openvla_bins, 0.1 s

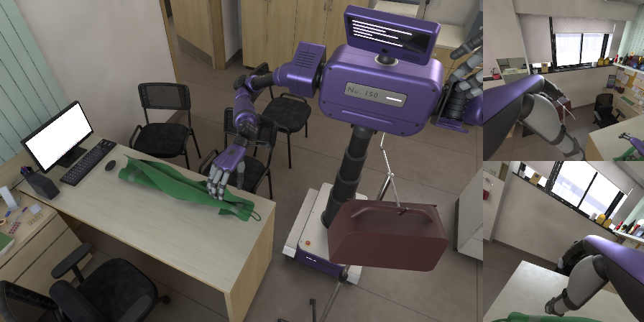R -62 156 1653, -8 92 37, -60 25 -76, 140, tips 26 -1 218, 37 165 219, 7 165 219, -22 166 213, -48 167 187. L 589 -261 852, -55 45 70, 45 -55 71, 168, tips 26 19 216, 37 -182 218, 7 -183 219, -22 -184 213, -49 -181 180. Camera 1593, -3 -69 -72

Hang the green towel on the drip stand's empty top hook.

135 131 144 127 116 129 213 128 128 128 128 128 128 128 128 128 128 128 128 128 128 128 128 128 128 128 128 128 255 128 128 128 128 128 128 128 128 128 128 128 128 128 128 128
